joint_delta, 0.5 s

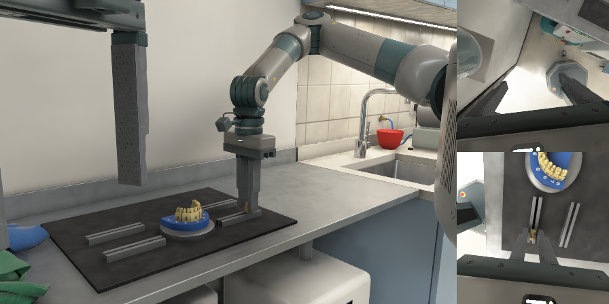R joints 117 35 -125 123 -81 63 19, 496 -173 44, 0 0 -100, 87 -50 0, 23. L joints -5 127 12 118 125 -78 30, 430 436 253, 0 0 -100, 0 -100 0, 128. Torso joints 692. Base. Camera 233 643 336, 35 -92 -19, -93 -36 0

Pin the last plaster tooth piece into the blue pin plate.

R497501499504490496507487 B500500500
